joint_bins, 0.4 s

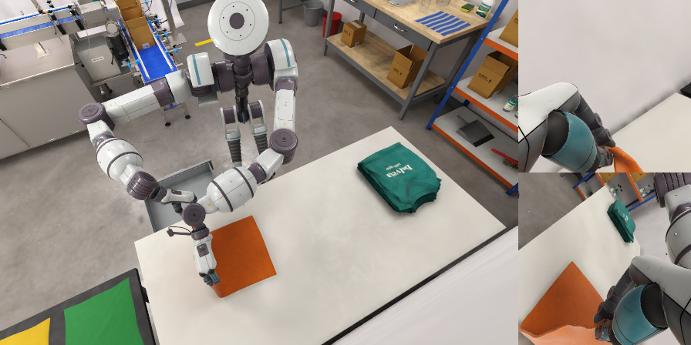R joints 103 80 -83 110 119 -55 -88, 638 -359 1037, 43 7 -90, -15 99 0, 0, tips 20 47 154, 30 62 155, 7 63 154. L joints 105 -12 -87 54 25 -78 83, 910 -307 1036, 34 6 -94, -93 -16 -34, 0, tips 19 -50 153, 30 -65 156, 6 -58 151. Torso joints 477. Base. Camera 1244 -156 2094, -58 10 -81, 23 97 -5

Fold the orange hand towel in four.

127 128 128 127 128 128 127 1 128 128 128 128 128 128 128 128 128 128 127 128 126 128 129 128 0 128 128 128 128 128 128 128 128 128 128 128 128 128
